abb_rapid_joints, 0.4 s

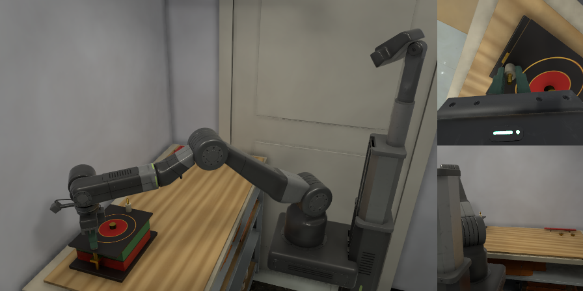R joints -37 64 30 0 85 1, 681 380 136, 0 0 -100, 59 -81 0, 19. Torso joints 447. Base. Camera 36 1104 896, 28 -86 -43, -95 -31 0
MoveAbsJ [-36.6,64.4,29.9,-0.1,85.4,0.6], vmax, fine, tool0;
g_MoveTo 18.8;
Set_torso [447.0];
Set_base [0.0,0.0,0.0];

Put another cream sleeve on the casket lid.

MoveAbsJ [-36.5,64.6,29.5,0.0,85.8,0.6], vmax, fine, tool0;
g_MoveTo 39.8;
